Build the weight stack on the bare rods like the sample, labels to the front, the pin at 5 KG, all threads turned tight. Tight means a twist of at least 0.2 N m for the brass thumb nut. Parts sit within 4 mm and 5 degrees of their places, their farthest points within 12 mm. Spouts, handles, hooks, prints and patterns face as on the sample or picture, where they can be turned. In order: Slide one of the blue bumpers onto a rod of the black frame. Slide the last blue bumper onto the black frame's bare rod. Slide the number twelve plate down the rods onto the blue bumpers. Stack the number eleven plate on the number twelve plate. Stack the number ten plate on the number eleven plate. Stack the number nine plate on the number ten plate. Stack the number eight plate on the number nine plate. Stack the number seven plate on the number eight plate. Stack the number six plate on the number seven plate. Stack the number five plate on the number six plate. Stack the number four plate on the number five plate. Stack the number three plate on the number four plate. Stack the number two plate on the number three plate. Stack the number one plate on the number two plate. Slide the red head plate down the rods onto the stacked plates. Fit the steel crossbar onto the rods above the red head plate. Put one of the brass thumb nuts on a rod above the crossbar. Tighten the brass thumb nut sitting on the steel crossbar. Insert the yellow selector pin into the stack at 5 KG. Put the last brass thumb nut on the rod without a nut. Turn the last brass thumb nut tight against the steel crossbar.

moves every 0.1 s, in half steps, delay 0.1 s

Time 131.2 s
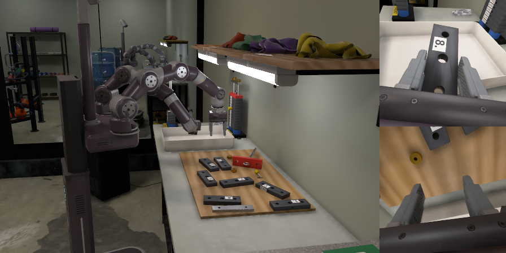C515 R539630678504600508400504494062e483538643 L504623729511532594599505487050e449553686

R454540383488466502500 L449436613490486503500
R441540395490470503500 L450434614488488502500
R443546417492478503500 L453428613491488501500
R458560449495488502500 L455426609494488500500
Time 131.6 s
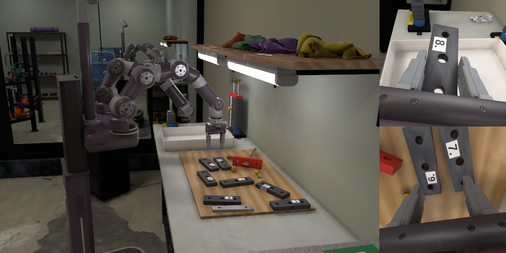C515 R530639654501600502404502471062e482534634 L493611753502541591600507495050e441539700

R477564476497494501500 L460420607494490500500
R491556490 L464416606494490500500
R495536496 L465412604494490498500
R496514499 L466410601497490497500
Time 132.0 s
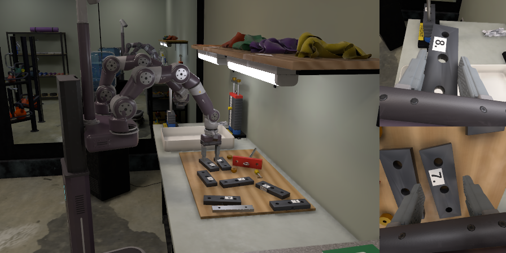C515 R526652650500600500406500467062e485541634 L485596776496547588600506502050e432528711

L467406599500492496500
L469402600500492496500
L472400597500494496500
L476396594501494496500
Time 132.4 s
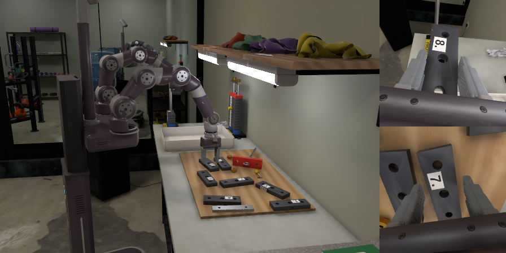C515 R526653650500600500406500467062e485541634 L478578797492551586600504507050e426521719

L476396594503494497500
L476394594504494495500
L476404598
L478422610505498498500
